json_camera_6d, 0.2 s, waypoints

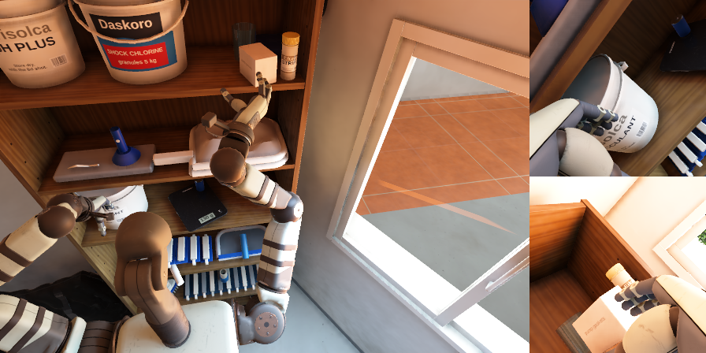R -51 -207 648, -37 -80 47, 92 -39 6, 74, tips 12 -4 105, 18 83 106, 3 83 106, -10 83 102. L -476 128 864, -2 70 71, 17 70 -69, 81, tips 13 10 103, 18 -89 104, 3 -89 105, -11 -90 102. Camera 921, 2 -70 -71
{"right": {"position": [-0.051, -0.207, 0.648], "rotation": [-0.137, -0.453, -0.881, 0.919, -0.390, 0.058], "gripper": 0.074, "thumb": [0.012, -0.004, 0.105], "index": [0.018, 0.083, 0.106], "middle": [0.003, 0.083, 0.106], "ring": [-0.010, 0.083, 0.102]}, "left": {"position": [-0.476, 0.128, 0.864], "rotation": [0.984, -0.110, 0.137, 0.175, 0.703, -0.690], "gripper": 0.081, "thumb": [0.013, 0.010, 0.103], "index": [0.018, -0.089, 0.104], "middle": [0.003, -0.089, 0.105], "ring": [-0.011, -0.090, 0.102]}}

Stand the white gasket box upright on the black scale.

{"right": {"position": [-0.017, -0.229, 0.646], "rotation": [-0.094, -0.565, -0.819, 0.933, -0.338, 0.126], "gripper": 0.074, "thumb": [0.012, -0.004, 0.105], "index": [0.017, 0.082, 0.106], "middle": [0.003, 0.083, 0.106], "ring": [-0.010, 0.083, 0.102]}, "left": {"position": [-0.476, 0.128, 0.864], "rotation": [0.984, -0.110, 0.137, 0.175, 0.703, -0.689], "gripper": 0.081, "thumb": [0.013, 0.010, 0.103], "index": [0.018, -0.089, 0.104], "middle": [0.003, -0.089, 0.105], "ring": [-0.011, -0.090, 0.102]}}
